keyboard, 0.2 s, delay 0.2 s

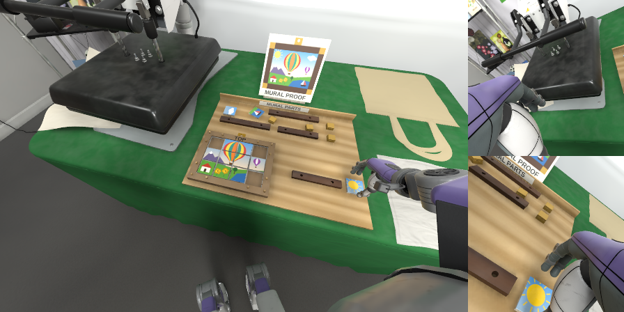R 392 479 214, 0 100 0, 25 0 97, 63, tips 15 8 124, 24 85 126, 6 85 125, -10 40 66. L -303 111 120, 0 100 0, 28 0 -96, 96, tips 15 12 123, 21 -106 124, 4 -106 125, -13 -107 122. Base. Head -16 57. Camera 519, 0 84 55, 100 0 0

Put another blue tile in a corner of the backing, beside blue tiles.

R> f3
